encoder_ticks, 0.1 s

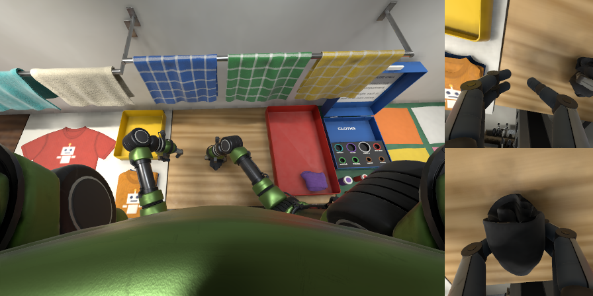R joints -32 -5 90 36 -65 112, 371 33 49, 0 0 -100, 0 -100 0, 19, tips 0 -18 144, 12 18 146, -12 19 146. L joints 19 -16 117 41 -104 91, 355 241 152, 0 1 -100, 18 -98 -1, 26, tips 0 22 146, 12 -21 147, -12 -21 147. Torso joints 756. Base. Head 0 69. Camera 88 1 956, 36 0 -93, 0 -100 0
1679,1990,3070,2462,1304,3328,19,0,-18,144,12,18,146,-12,19,146,2260,1865,3381,2509,868,3079,26,0,22,146,12,-21,147,-12,-21,147,756,0,0,2048,2048,2830

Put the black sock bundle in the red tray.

1679,1990,3077,2460,1298,3333,17,0,-17,144,12,17,145,-12,17,145,2260,1865,3381,2509,868,3079,27,0,22,146,12,-21,147,-12,-20,146,756,0,0,2048,2050,2828
